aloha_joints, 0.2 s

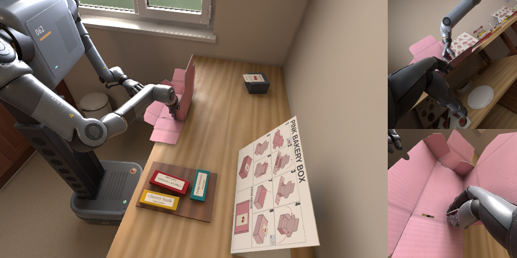R joints 38 18 -68 86 35 -52 7, 485 107 868, 0 -9 -100, 43 90 -8, 0, tips 14 36 123, 24 50 122, 6 51 124, -13 51 121. L joints -41 57 -37 104 27 39 -6, 260 256 834, 53 -35 -78, -65 42 -63, 96, tips 17 13 122, 29 -106 123, 6 -107 124, -18 -107 121. Torso joints 799. Base. Camera 587 -650 1605, 0 67 -74, 100 4 3
[-0.711, 0.991, -0.645, 1.823, 0.469, 0.674, -0.105, 1.00, 0.017, 0.013, 0.122, 0.029, -0.106, 0.123, 0.006, -0.107, 0.124, -0.018, -0.107, 0.121, 0.655, 0.311, -1.192, 1.503, 0.617, -0.899, 0.125, 0.00, 0.014, 0.036, 0.123, 0.024, 0.050, 0.122, 0.006, 0.051, 0.124, -0.013, 0.051, 0.121, 0.799, 0.000, 0.000, 0.000]

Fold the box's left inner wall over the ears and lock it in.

[-0.635, 0.940, -0.666, 1.794, 0.468, 0.624, -0.099, 1.00, 0.017, 0.012, 0.122, 0.029, -0.106, 0.123, 0.006, -0.108, 0.125, -0.018, -0.108, 0.121, 0.658, 0.298, -1.194, 1.454, 0.656, -0.888, 0.107, 0.00, 0.018, 0.051, 0.119, 0.024, 0.048, 0.122, 0.006, 0.047, 0.123, -0.013, 0.050, 0.121, 0.798, 0.000, 0.000, 0.000]
